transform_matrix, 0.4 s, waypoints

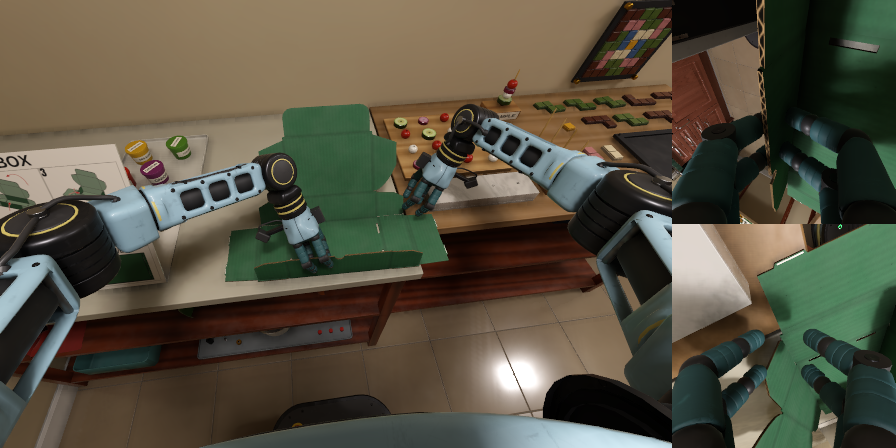R 557 -260 48, -10 39 -91, -91 34 24, 32, tips 18 -24 131, 19 24 131, -19 24 131, -19 -24 131. L 419 -15 45, -44 -32 -84, 89 0 -46, 0, tips 18 7 127, 19 -6 130, -19 -11 129, -19 2 129. Base. Head -7 55. Camera 123 -10 604, 57 -7 -81, -13 -99 0
right matrix: -0.403 -0.910 -0.100 0.557 -0.855 0.336 0.394 -0.260 -0.325 0.244 -0.914 0.048; gripper: 0.032; thumb: 0.018 -0.024 0.131; index: 0.019 0.024 0.131; middle: -0.019 0.024 0.131; ring: -0.019 -0.024 0.131
left matrix: -0.146 0.887 -0.439 0.419 0.949 0.000 -0.315 -0.015 -0.279 -0.462 -0.842 0.045; gripper: 0.000; thumb: 0.018 0.007 0.127; index: 0.019 -0.006 0.130; middle: -0.019 -0.011 0.129; ring: -0.019 0.002 0.129
base: 0.000 0.000 0.000
head: -0.129 0.952

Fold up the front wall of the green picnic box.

right matrix: -0.401 -0.911 -0.099 0.558 -0.855 0.334 0.396 -0.260 -0.328 0.243 -0.913 0.046; thumb: 0.018 -0.025 0.131
left matrix: -0.148 0.882 -0.448 0.437 0.951 0.003 -0.309 -0.015 -0.271 -0.471 -0.839 0.025; thumb: 0.018 -0.009 0.118; index: 0.019 0.026 0.106; middle: -0.019 0.020 0.109; ring: -0.019 -0.028 0.106
